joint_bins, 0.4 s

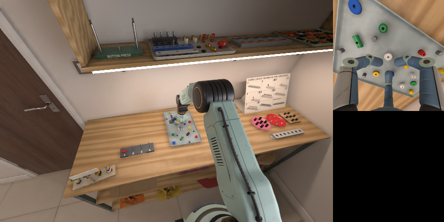R joints -1 55 79 0 42 1, 592 8 45, 0 0 -100, 100 -2 0, 28, tips 0 -22 132, 19 11 133, -19 11 133. Torso joints 320. Base. Camera 48 197 774, 70 -11 -71, -16 -99 0

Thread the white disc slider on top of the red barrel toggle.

128 139 125 128 120 128 51 128 128 128 128 128 128 128 128 128 128 128 128 128
